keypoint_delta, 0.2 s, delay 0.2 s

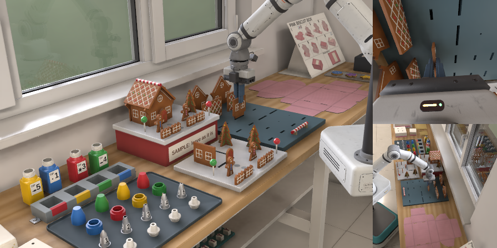R 179 547 1637, 0 100 0, 76 0 -65, 6. Base. Camera 639, -1 36 93, 100 4 0

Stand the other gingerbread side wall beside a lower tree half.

R487437451493499496508499503 B500500500
